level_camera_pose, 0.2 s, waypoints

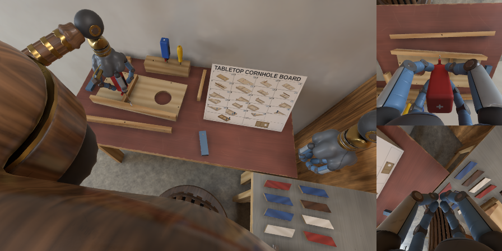R 461 668 188, 0 100 0, -24 0 -97, 11, tips 0 -15 179, 16 0 179, 0 16 179, -16 0 179. L -305 643 530, 1 100 0, -83 1 -56, 48, tips 0 33 178, 32 0 178, 0 -35 178, -36 0 178. Base. Camera 877, 0 90 45, 100 0 0
R615667297500600500476500403011t500500500i500500500m500500500r500500500 L424661382501600500417501444048t500500500i500500500m500500500r500500500 B500500500

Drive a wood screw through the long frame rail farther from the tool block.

R615667297500600500476500403012r501500500 L424665383501600500417501445033t498474486i465501478m500536480r540502476
